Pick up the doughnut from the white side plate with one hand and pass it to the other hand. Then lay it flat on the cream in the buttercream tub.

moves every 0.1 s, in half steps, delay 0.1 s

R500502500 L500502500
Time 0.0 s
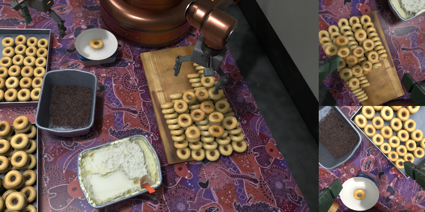C559 R421714451500600500408500540138e411645540 L563699390500600500408500540138e597644471

R500510502e506510501 L500510502
R502526502e516530501 L502526502e505518497
R503546505502500498500e526554503 L501546504502500498500e509534498
R503560505e528566502 L502558502e511544496
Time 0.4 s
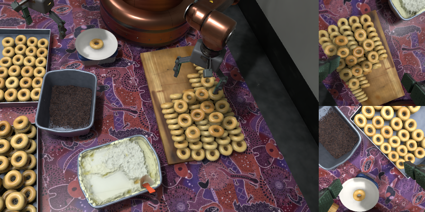C559 R421719452500600501408500540138e414649540 L564703390500600501408500540138e598647471

R500562502e528568502 L500562500e511548496
R500554500e524564501 L500554498e513546497
R499540496498500502500e522562501 L498542498e513544495
R497522495e520556500 L498522498498500502500e516538493
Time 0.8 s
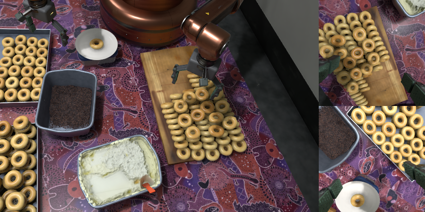C559 R421729452501600501408500540138e418662540 L564713390501600501408500540138e600656470

R497508495e518534500 L499506496e513520495
hold
R500500498500500502500
hold
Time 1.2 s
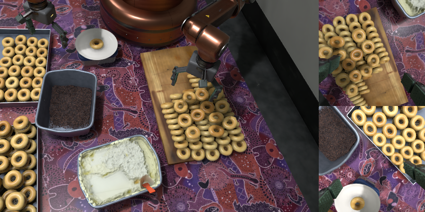C559 R421729451500600500408500540138e421666540 L564713390500600500408500540138e602658469

hold
L500502502
R505502505500500500460
R512504509500498500460
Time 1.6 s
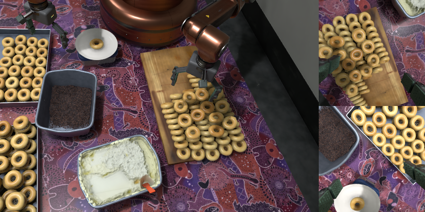C559 R421729451500600500408500540137e421666540 L564714390500600500408500540138e602658470

R530510521500496500460
R548516532500492500460
R572522546500488500466
R589526555500486500500
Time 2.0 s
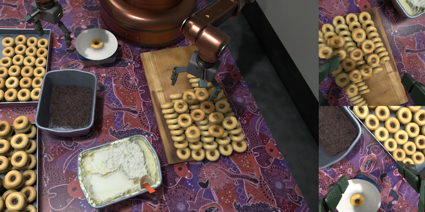C559 R429732457500600500407500536106e424667545 L564714390500600500408500540138e602658470

R600530561500484500500
R601534566500484498500
R601536566500482498500
R601540564500482498500
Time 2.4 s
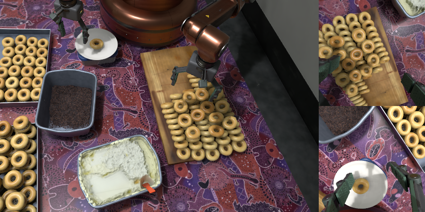C559 R448737468500600500403500526090e432668555 L564714390500600500408500540138e602658470

R594542558500484500500
R579546551500486500500
R557544538500490500500
R534536523500494498500
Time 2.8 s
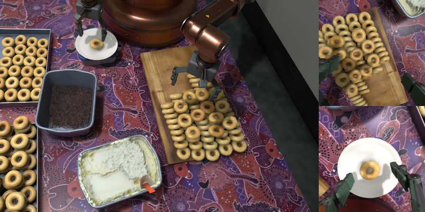C559 R463745478499600500401499516090e438668562 L564714390500600500408500540138e602658470

R516524510
R505514503498498498500
hold
hold
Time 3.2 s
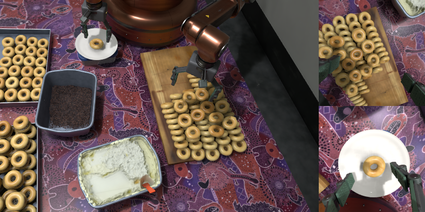C559 R465748479500600500401500515090e438668563 L564714390500600500408500540138e602658470

hold
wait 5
R496510499e493500494
R494518501e491500494
R494532501502500502500e494502491
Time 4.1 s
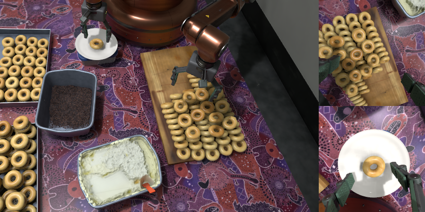C559 R465749479500600500401500515090e437667562 L564714390500600500408500540138e602658470

R496542501502500502489
R498546502
R500540502
R502526500
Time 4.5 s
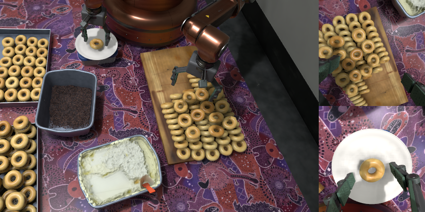C559 R464756480499600501401499515080e438668560 L564714390500600500408500540138e602658470

R500516500
R500508500
hold
hold
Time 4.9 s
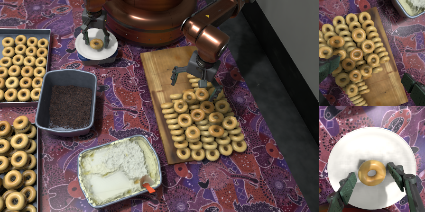C559 R464759480499600501401499515079e438668560 L564714390500600500408500540138e602658470

R500502500500500500474
hold
hold
hold
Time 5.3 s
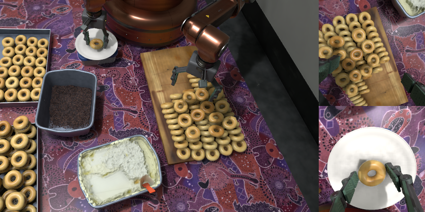C559 R464759480499600501401499515062e438668560 L564714390500600500408500540138e602658470

hold
hold
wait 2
R500498500 L493500505502498502460
R500494500498500498500 L483500511503494505460
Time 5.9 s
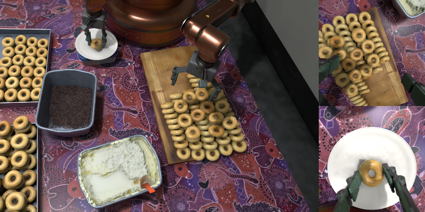C559 R464759480499600501401499515053e438668560 L564714390500600500408500540138e602658470

R500484500495500493500 L472498519509490508460
R500476500493498486500 L462498525514484511460
R501464496488498477500 L450494533519480516500e485504495
R502456490484498470500 L440494541523474519500e502496492
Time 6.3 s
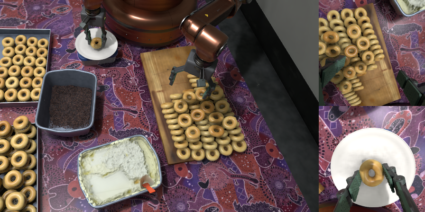C559 R464755480505600497401505514053e435667564 L558713394494600506406492532111e598660470

R505448485481496465500 L435492546525472519500e515490489
R506446481479496463500 L433494547526470522500e518490491
R505446475479496461500 L431494547526470522500e520490494
R506446473478496459500 L431492545526470524500e523488497
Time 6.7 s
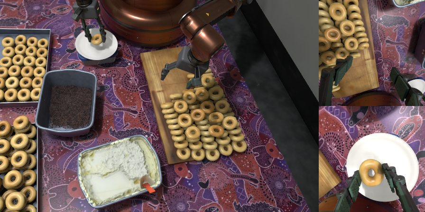C559 R465745477527595486405529510053e426663571 L546712402479596519404477512092e600659468

R505448468478496459500 L431492547526472524500e522488501
R505448466478496459500 L431492547526470524500e522490504
R506450462479496461500 L431494545526470524500e505502517
R506450460478496461500 L431494545528470524500
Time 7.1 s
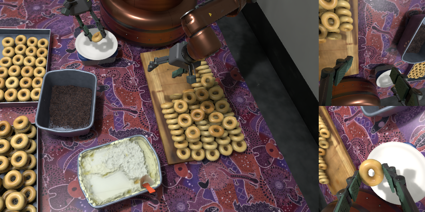C559 R466735471551582474415553502053e417659573 L533710410462588528408463489092e604657469

R506452460478496461500 L429494545528470524500
R504454460478496459500 L432492543526470524500
R505454458480496459500 L429494545526470524500
R507454457480496459500 L430494543524470523500
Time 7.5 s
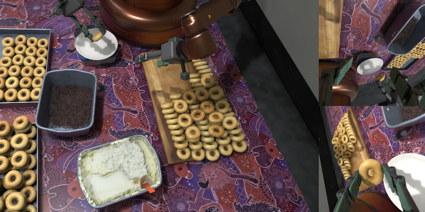C559 R467726463570562466431572491053e408657570 L520708419443575533418454465092e598662478

R507454457479496461500 L428494542526470522500
R507456457478496461500 L430494541526470522500
R507456457478496459500 L428494540526470522500
R507456457478496459500 L430496541524470521500
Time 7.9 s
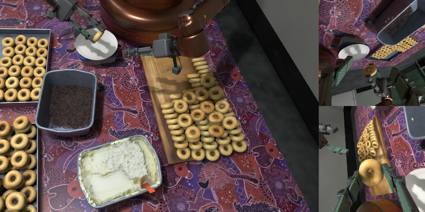C559 R468718455584538461452585478053e408658562 L507707426427561532434451442092e591666489

R507458458479496461500 L429494538524472523500e449516571
R506460460481498465500 L431496537524472521500
R505468468486498470500 L439498530523476519500
R503474474488498477500 L448500524517478516500
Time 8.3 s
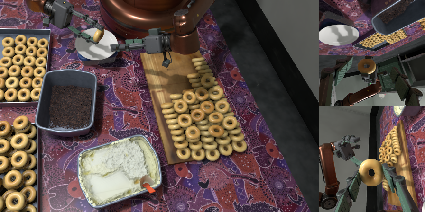C559 R469710447591511459474590466053e413663553 L493706434414545526453454424092e581668501

R502482480491498484500 L462500517512484511500
R503488486494498491500 L473500513507490507500
L486500507
R500498498
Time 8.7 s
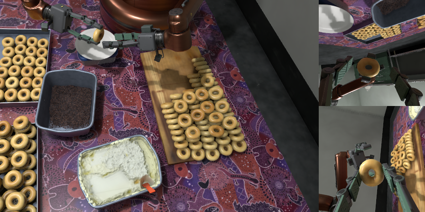C559 R470706444592500460483591461053e415664549 L486705437409537520464457417092e577668507

hold
hold
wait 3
L500504500
L500504500502500500500
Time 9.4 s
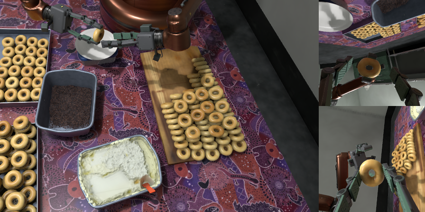C559 R470706444592500460483590461053e415664549 L486705437409537520464457417092e577668507

hold
hold
L493500503
L486500507
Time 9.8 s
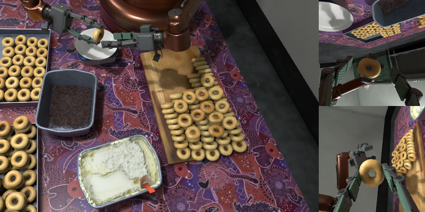C559 R470706444592500460483590461053e415664549 L486706437409537521464458417092e577668506

L470500514
L461502519498500500488
L457500520
L464500517
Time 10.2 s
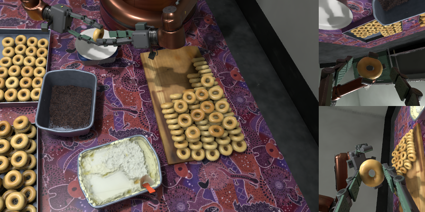C559 R470706444592500460483590461053e415664549 L480706440409537520464457417087e574668508

L475500511
L489502506500500498500
L495500503
L498500502
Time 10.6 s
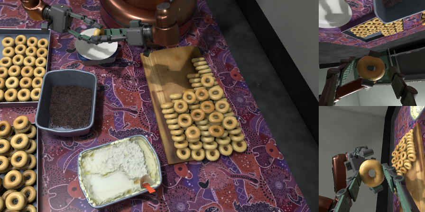C559 R470706444592500460483590461053e415664549 L476705441410537520464458417080e572669509

hold
L500502500500500500470
hold
hold
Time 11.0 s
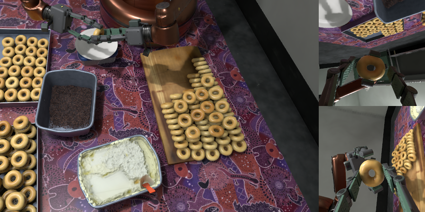C559 R470706444592500460483590461053e415664549 L476705441410537520464458417075e572669509

hold
hold
hold
L500502500500500500497
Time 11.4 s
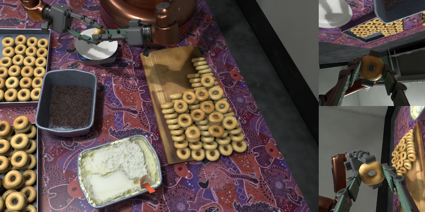C559 R470706444592500460483590461053e415664549 L476705441410537520464458417050e572669509

hold
hold
hold
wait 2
R500502500500500500526
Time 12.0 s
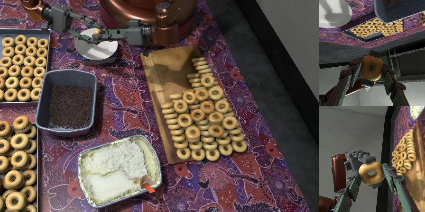C559 R470706444592500460483590461053e415664549 L476705441410537521464458417048e572669509

hold
hold
hold
hold
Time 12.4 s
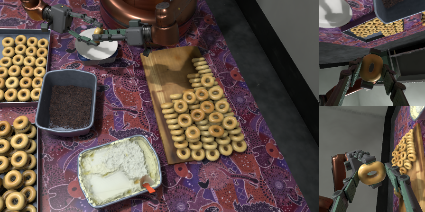C559 R470706444592500460483591461073e415664549 L476705441410537520464458417048e572669509

hold
hold
hold
R493502503500500500540 L507502497
R480502508500500500540 L516502493498502500500
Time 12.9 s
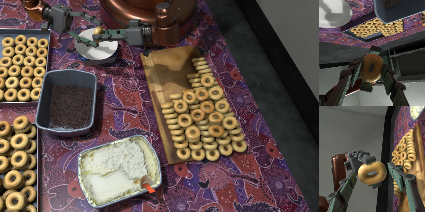C559 R470706444592500460483591461080e415664549 L476705441410537520464458417048e572669509

R469502514500500500540 L532502484493504494500
R464502517500500500540 L549502471486508487500e527500477
R470502514500500500540 L561506451480510479500
R482502507500500500537 L565510432475514474500
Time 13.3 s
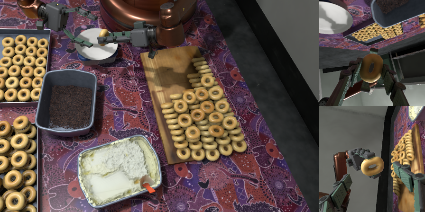C559 R464706446592500460483591461110e413663551 L484706436413545521457455422048e577669505

L563512413471516472500
L553514401469516471500
L542516394469516471500
L533516392469516471500
